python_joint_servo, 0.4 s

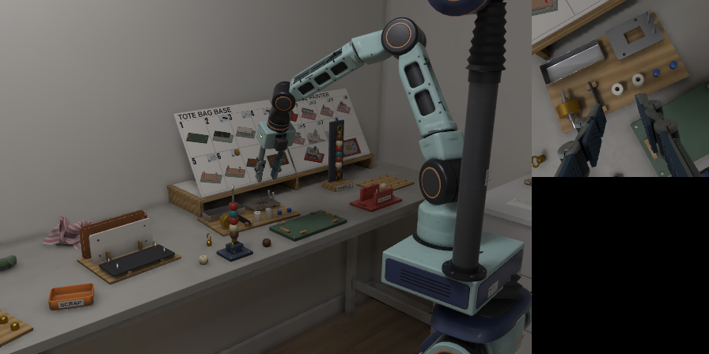R joints 27 28 41 102 -48 43 -118, 618 -2 182, 40 -16 -90, -37 -93 0, 40. Torso joints 330. Base. Camera -505 1171 677, 66 -69 -30, -72 -69 -1
arm.servo_j([0.468, 0.484, 0.720, 1.778, -0.832, 0.743, -2.064])
arm.gripper.move(0.040)
torso.move(0.330)
base.move(0.000, 0.000, 0.000)

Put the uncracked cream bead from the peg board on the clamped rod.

arm.servo_j([0.568, 0.482, 0.630, 1.799, -0.839, 0.694, -2.043])
